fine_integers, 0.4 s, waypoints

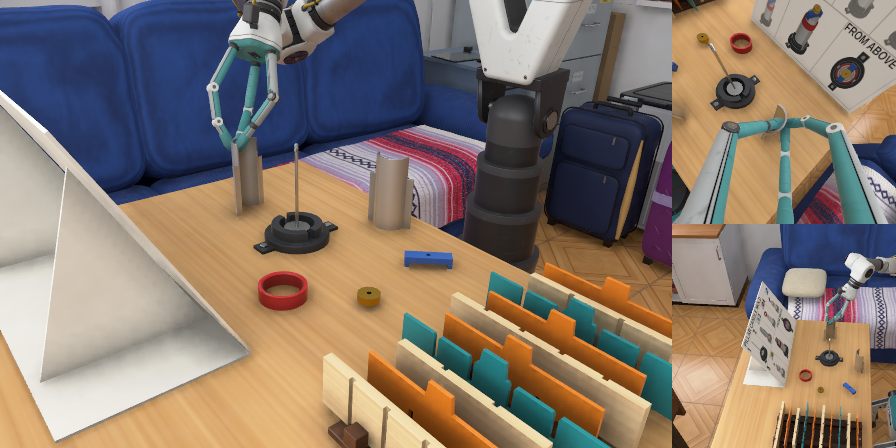R 491 -176 102, 49 32 -81, 33 -93 -17, 0, tips 0 -6 200, 5 4 199, -5 5 199. Camera 946 563 391, -60 -67 -44, -75 66 2
49074,-17558,10233,-27328,-4028,-8105,1,0,-616,19980,479,414,19903,-453,497,19867

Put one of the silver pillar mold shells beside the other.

48833,-17286,11420,-27430,-3672,-8157,0,0,188,19639,-24,-288,19602,-256,-206,19667
